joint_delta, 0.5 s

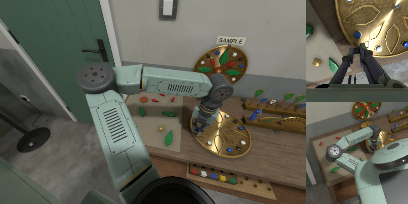R joints -62 109 83 129 71 84 -56, 587 -34 834, 0 1 -100, -18 -98 0, 15. Torso joints 572. Base. Camera 231 33 1305, 65 29 -70, 41 -91 0

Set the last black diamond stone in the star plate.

R553489510492514501398494 B500500500
